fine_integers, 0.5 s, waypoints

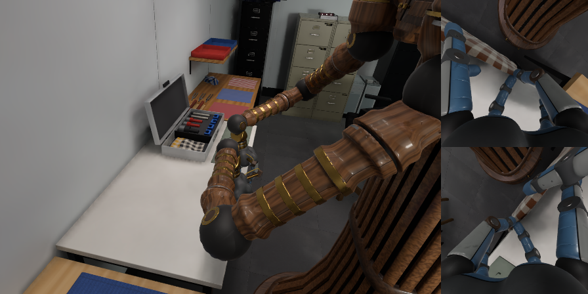R 397 -264 871, -25 5 -97, 95 -18 -25, 0, tips 0 -9 179, 127 0 173, 0 10 179, -115 0 177. L 401 -61 870, -24 5 -97, -95 18 24, 0, tips 0 10 179, 129 0 171, 0 -8 178, -115 0 177. Base. Camera 363 699 1640, 14 -84 -53, -98 -20 6
39749,-26436,87085,-22598,-18662,2371,0,0,-857,17887,12669,0,17259,29,977,17891,-11541,16,17698,40054,-6072,87024,18951,-22957,-2887,0,0,1011,17899,12896,0,17115,-24,-774,17783,-11532,0,17716,0,0,0

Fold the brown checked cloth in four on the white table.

45878,-26518,85854,-22425,-18523,2602,0,0,1224,16490,12925,0,17085,9,-1962,15744,-11505,15,17713,46135,-6082,85894,18777,-22769,-3134,0,0,-1121,16477,12923,0,17080,-20,1974,15860,-11523,0,17746,4,-18,-1
